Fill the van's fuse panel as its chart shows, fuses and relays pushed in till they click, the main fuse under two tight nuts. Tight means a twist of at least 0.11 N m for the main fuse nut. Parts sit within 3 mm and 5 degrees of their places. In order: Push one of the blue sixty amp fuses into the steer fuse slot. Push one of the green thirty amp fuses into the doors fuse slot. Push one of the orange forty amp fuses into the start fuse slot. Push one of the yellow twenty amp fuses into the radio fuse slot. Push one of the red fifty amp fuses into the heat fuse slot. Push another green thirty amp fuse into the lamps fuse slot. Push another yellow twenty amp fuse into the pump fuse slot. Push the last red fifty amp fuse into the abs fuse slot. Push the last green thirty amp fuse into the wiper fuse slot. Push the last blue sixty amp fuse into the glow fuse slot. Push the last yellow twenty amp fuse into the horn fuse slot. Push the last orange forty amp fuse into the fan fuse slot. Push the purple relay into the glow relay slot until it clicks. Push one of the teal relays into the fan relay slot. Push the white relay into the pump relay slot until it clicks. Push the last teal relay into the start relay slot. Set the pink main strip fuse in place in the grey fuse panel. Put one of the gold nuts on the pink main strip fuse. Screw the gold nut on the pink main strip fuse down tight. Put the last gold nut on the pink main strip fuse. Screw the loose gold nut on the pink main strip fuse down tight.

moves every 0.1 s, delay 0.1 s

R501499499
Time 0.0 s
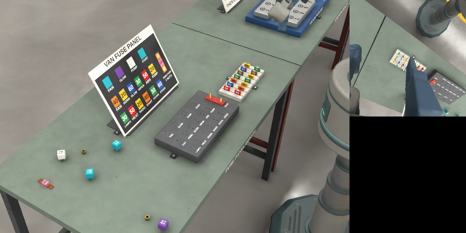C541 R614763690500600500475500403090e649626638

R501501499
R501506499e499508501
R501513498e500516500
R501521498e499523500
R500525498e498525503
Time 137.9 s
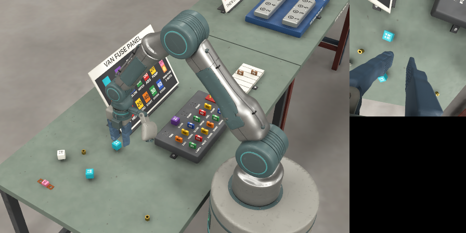C541 R452807561501600500585499447033e505669529

B510515500
hold
hold
hold
hold
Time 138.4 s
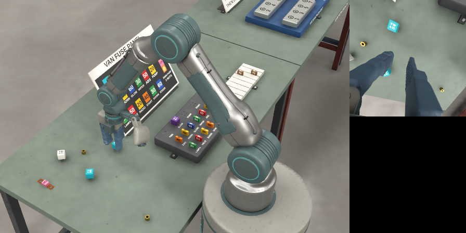C541 R449807558500600500585500447033e502669526

hold
hold
hold
R490499492500491500500
R477499484500481500505
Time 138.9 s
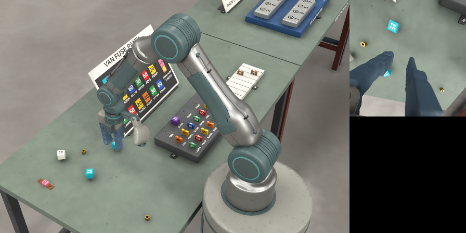C541 R448807558500600499586499450033e501669526

R461501474500468500500
R452504469500461501500
R457518471500465501500
R470529479500475501500
R486531489500487501500
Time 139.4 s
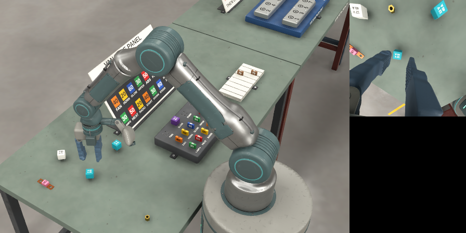C541 R429812546501600500600499498038e491675521

R495523496500495501500
R501512499
hold
hold
hold
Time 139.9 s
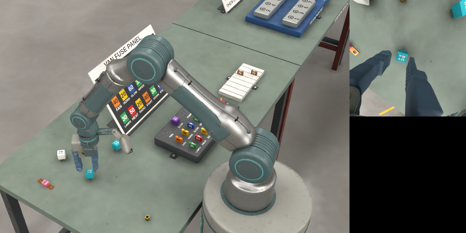C541 R427820544500600500600500506038e485682521

R500504501
R500510501
R500518501
R500520500
R501516500
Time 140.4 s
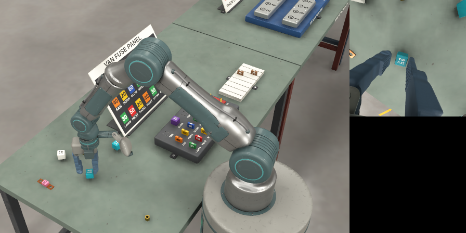C541 R427825545500600499600500506038e483685522

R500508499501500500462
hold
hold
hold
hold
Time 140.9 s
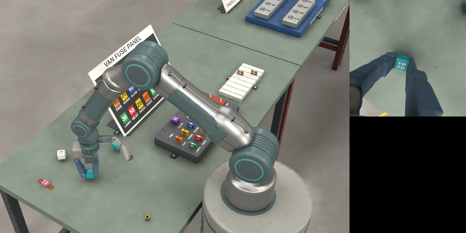C541 R427829545501600500600499506026e481688523

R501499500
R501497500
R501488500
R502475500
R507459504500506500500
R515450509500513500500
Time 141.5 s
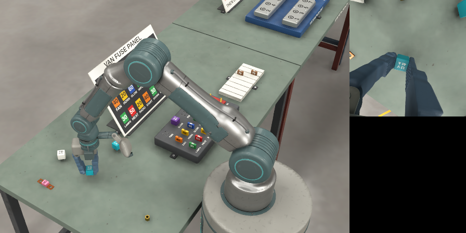C541 R427821545500600500600500504027e485682522

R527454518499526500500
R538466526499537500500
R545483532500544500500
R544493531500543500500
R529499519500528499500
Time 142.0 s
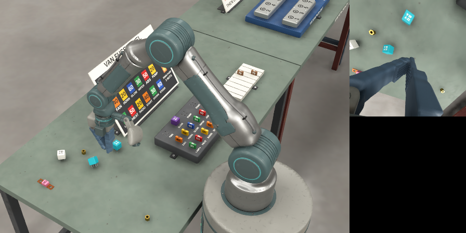C541 R443806556499600500588501452000e498671524

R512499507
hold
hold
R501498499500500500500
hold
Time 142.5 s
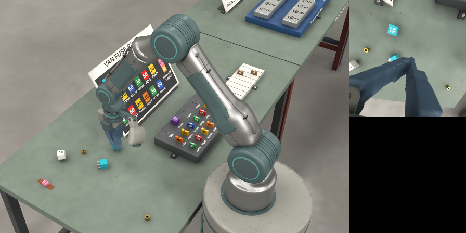C541 R448806560500600500578500438000e501669527

R501499499499501501538
R498501498498504504500
R495503497496508507500
R492504495494512510500
R490506494492514512500
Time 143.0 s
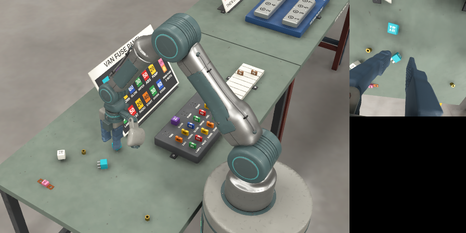C541 R446808559492600495572502430038e502669529

R489507493491516513500
R489506494490516514500
R489506494490517514500
R488506495491517515500
R488507494491517515500
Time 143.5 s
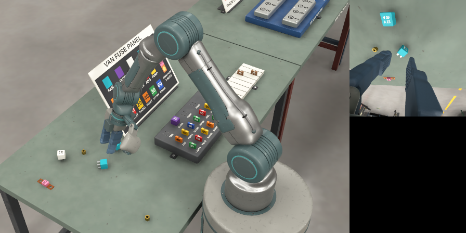C541 R440812556467593486548504412038e503671534

R488506495492516515500
R488506495493516515500
R488507496494516514500
R490511496495514513500
R492514498496511511500
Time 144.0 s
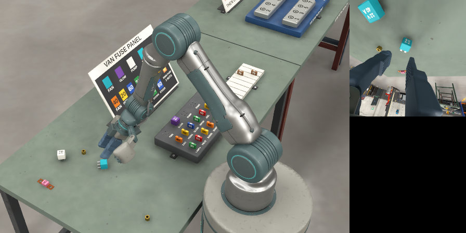C541 R434815555444582487524502403038e502675538

R496516499497507507500
R497513500499504504500
R499507499
hold
hold
